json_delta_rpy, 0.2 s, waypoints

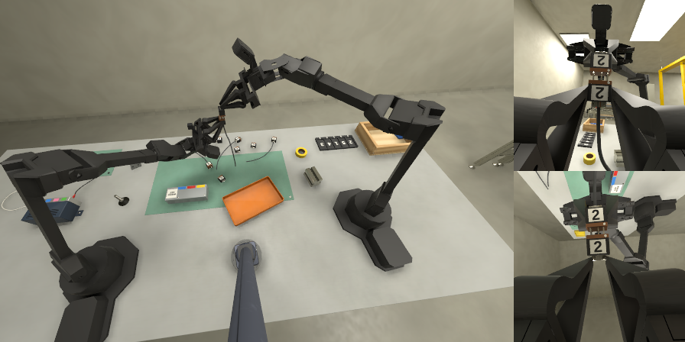R 378 -10 343, -2 91 -42, -100 0 3, 15. L 377 6 278, 2 -85 52, -100 -2 1, 24. Camera -90 -15 655, 55 -12 -83, -21 -98 0

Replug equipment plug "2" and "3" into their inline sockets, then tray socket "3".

{"right": {"position": {"x": -0.3, "y": 0.2, "z": -0.1}, "rotation": {"roll": -0.2, "pitch": -0.5, "yaw": -0.4}, "grip": 0.15}, "left": {"position": {"x": -2.4, "y": -4.5, "z": -3.5}, "rotation": {"roll": 0.5, "pitch": 1.1, "yaw": 0.5}, "grip": 0.22}}
